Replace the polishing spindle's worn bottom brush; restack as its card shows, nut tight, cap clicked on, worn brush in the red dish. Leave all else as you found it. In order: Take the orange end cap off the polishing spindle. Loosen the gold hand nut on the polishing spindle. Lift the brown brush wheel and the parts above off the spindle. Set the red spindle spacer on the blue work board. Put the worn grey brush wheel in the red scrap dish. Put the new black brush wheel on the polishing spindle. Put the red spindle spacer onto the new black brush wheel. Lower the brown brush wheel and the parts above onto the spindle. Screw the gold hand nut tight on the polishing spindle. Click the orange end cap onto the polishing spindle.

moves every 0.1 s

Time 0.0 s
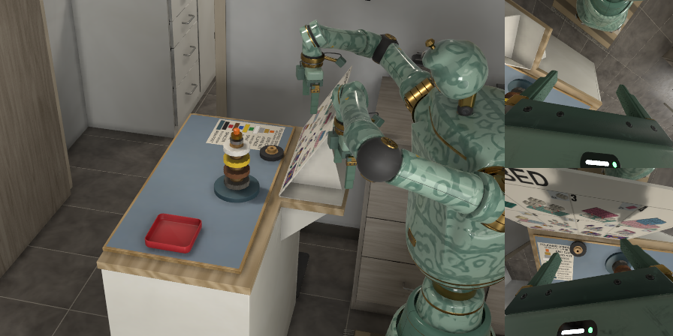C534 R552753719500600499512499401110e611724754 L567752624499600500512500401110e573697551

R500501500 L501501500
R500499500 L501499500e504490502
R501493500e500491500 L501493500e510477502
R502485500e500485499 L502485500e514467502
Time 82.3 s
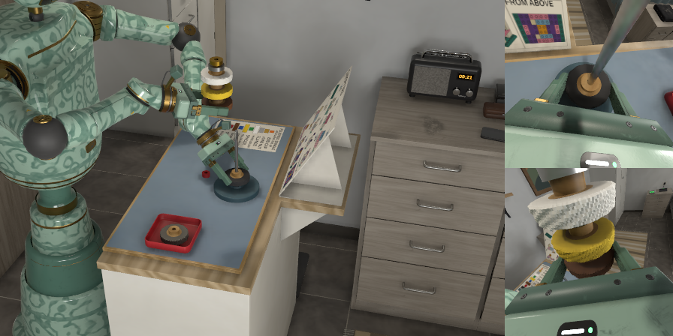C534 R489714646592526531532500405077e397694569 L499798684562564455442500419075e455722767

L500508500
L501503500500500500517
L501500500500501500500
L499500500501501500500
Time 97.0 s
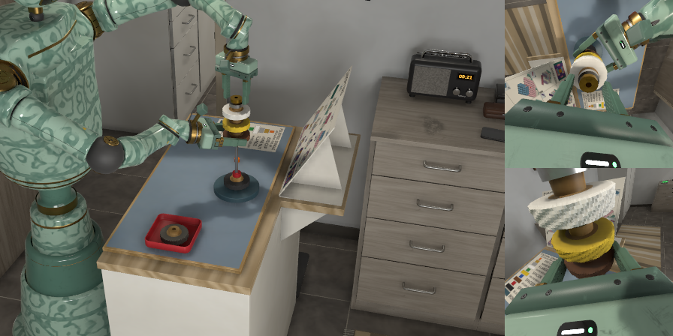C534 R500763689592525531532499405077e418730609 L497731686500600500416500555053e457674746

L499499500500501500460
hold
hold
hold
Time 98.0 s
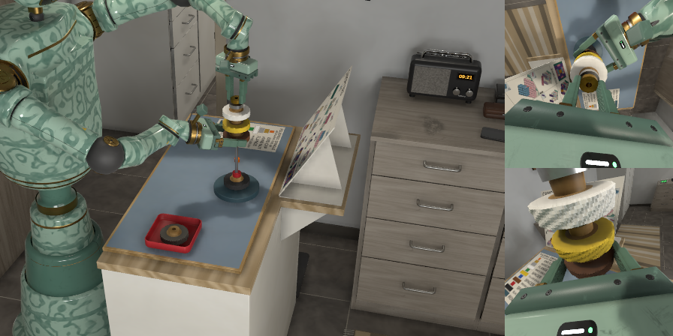C534 R500764689592526530532500405077e418731609 L497732685500600500417500556031e457675746

hold
hold
hold
R499502500501499501500 L499502501
R499505500 L499506500
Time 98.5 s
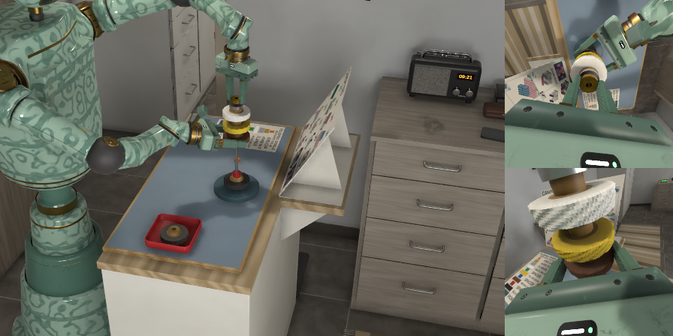C534 R500765689591526531532500405077e418731609 L497732685500600500417500556031e457675746

R499510500e500502502 L500510500
R499514500 L500513500e501504500
R499515500 L499515500e501504501
R499515500 L499515500
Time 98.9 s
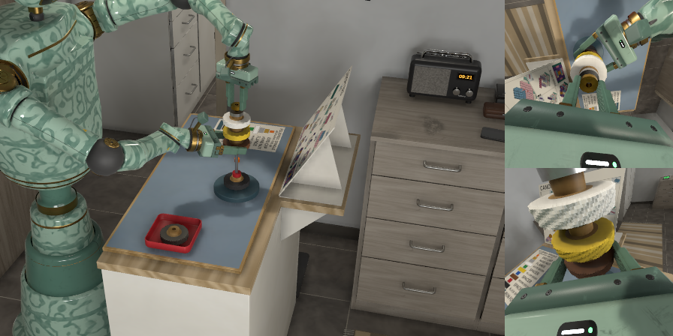C534 R500770689591526531532501405077e417733611 L497738685500600500417500556031e458677746

R499515500 L499516500
R499515500 L499516500
R499515500 L500515500
R499515500 L500515500
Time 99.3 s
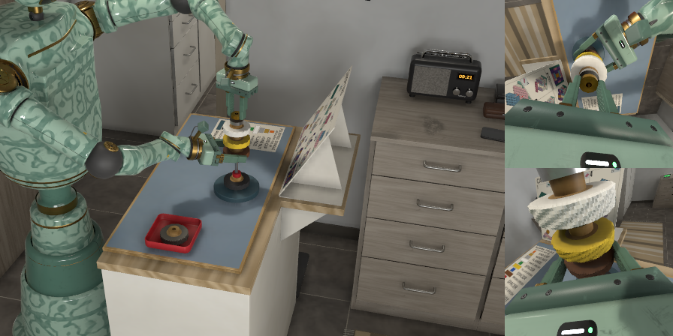C534 R500777689591526531532501405077e416737613 L497745685499600500417500555031e459681746

R499515500 L499515500
R499516500 L499514500
R499517500 L499508500
R499519500
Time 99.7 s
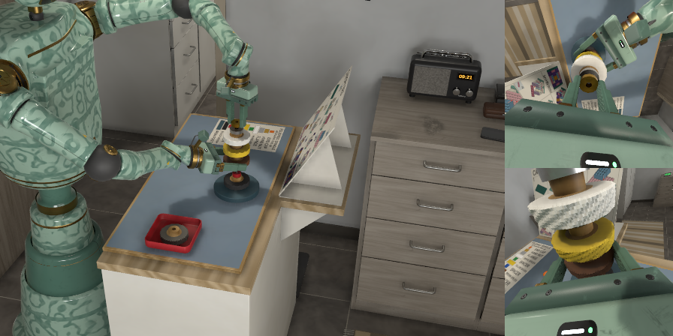C534 R500785689591526531532501405077e414741616 L497751685500600500417500555031e460684746

R499518500 L499499500
R499516500
R499511500
R499507500
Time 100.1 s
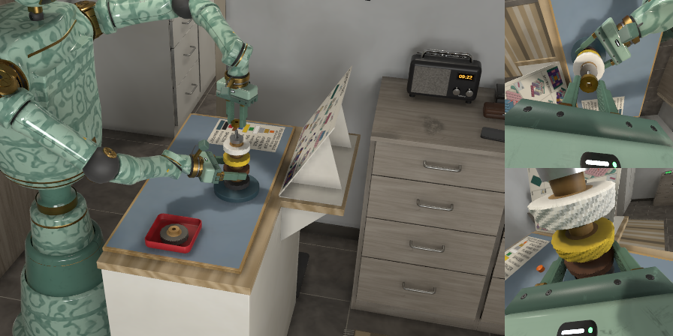C534 R500792689591526531532501405077e412744619 L497751685500600500417500555031e460684746

hold
R499501500500499500500
hold
hold
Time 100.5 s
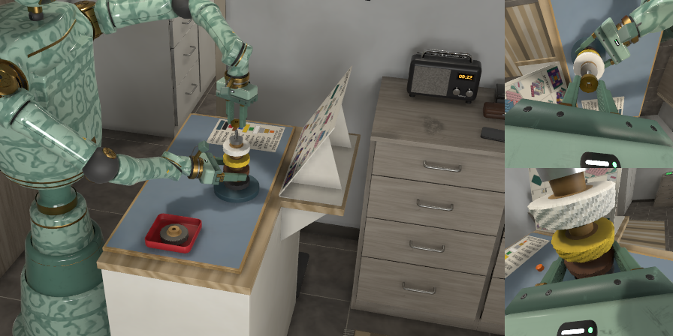C534 R500793689591526532533500406077e412745619 L497751685500600500417500555031e460684746

hold
L500501500500501499500
L500504500
L499505500
L499504500
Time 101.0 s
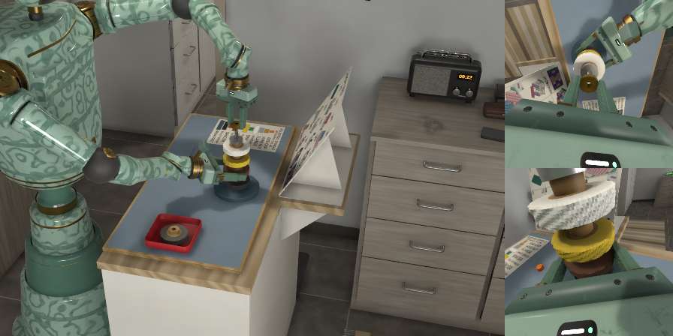C534 R500793689591526532533500406077e412745619 L497752685500600500417500556031e460685746

L500504500
L500504500
L500504500
L499504500
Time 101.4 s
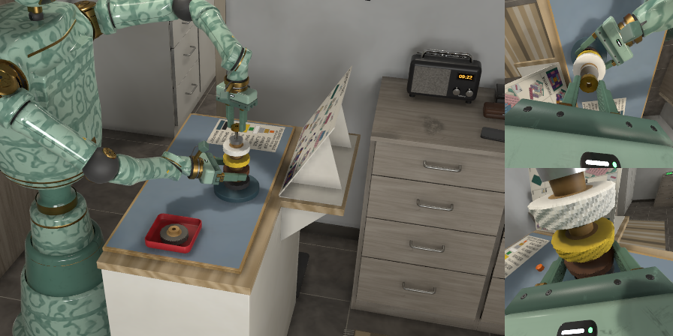C534 R500793689591526532533500406077e412745619 L497754685500600500417500556031e460686746

L499505500
L500506500
L500505500
L500504500
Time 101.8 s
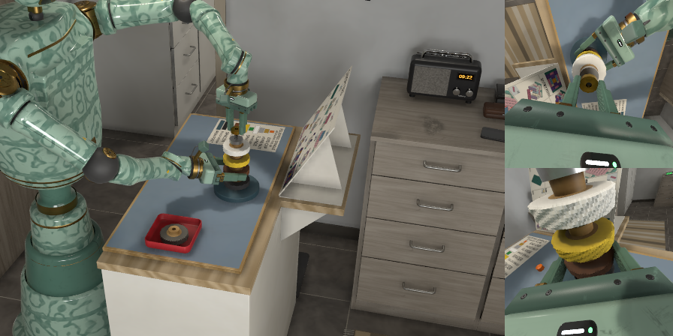C534 R500793689591526532533500406077e412745619 L497757685500600500417500556031e460687746

L500504500
L500504500
L500504500
L500504500
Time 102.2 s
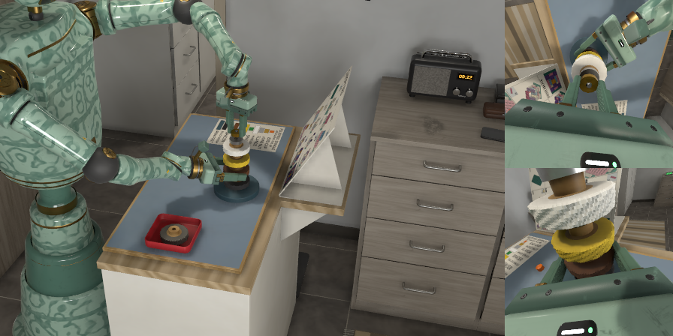C534 R500793689591526532533500406077e412745619 L497759685500600500417500556031e461688746

hold
L500501500
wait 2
L500501500499525500500
L500501500499550501500
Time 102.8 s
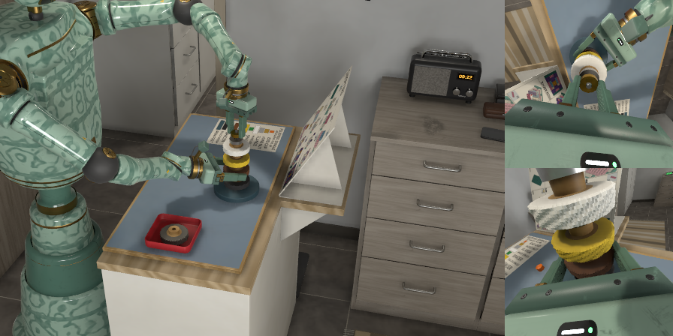C534 R500793689591526532533500406077e412745619 L497759685500600500426500568031e461690746

L499501500499559501500
L499501500499559501500
L499501500499560501500
L499501500499560501500
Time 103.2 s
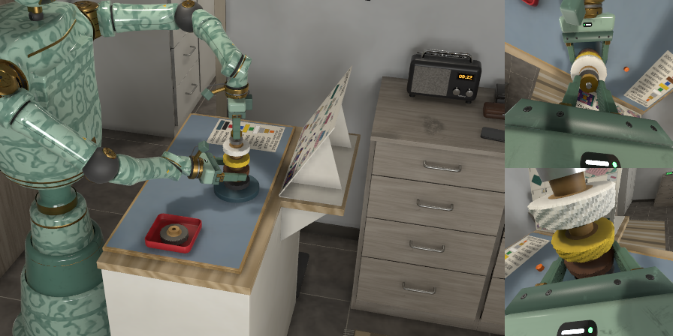C534 R500793689591526532533500406077e412745619 L497759685500600500506500600031e461696748

L499501500499560501500
L499501500499560501500
L498501500500560502500
L498501500500559502500
